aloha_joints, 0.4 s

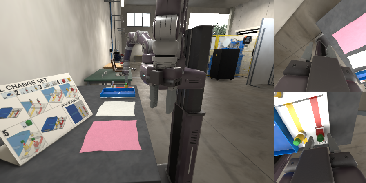R joints 72 61 13 69 0 37 -69, 214 -657 922, 1 0 -100, -5 -100 0, 48. L joints 66 6 15 146 0 11 -27, 142 372 1070, 1 1 -100, 64 -77 -1, 48. Torso joints 834. Base. Camera 265 749 1236, -11 -95 -29, -99 12 1
[1.154, 0.108, 0.267, 2.553, 0.004, 0.200, -0.464, 0.51, 1.256, 1.070, 0.232, 1.197, 0.009, 0.638, -1.210, 0.51, 0.834, 0.000, 0.000, 0.000]

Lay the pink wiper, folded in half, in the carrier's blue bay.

[0.939, 0.288, 0.363, 2.430, -0.018, 0.045, -0.041, 0.51, 1.202, 0.859, 0.287, 1.475, 0.004, 0.509, -1.277, 0.51, 0.840, 0.000, 0.000, 0.000]
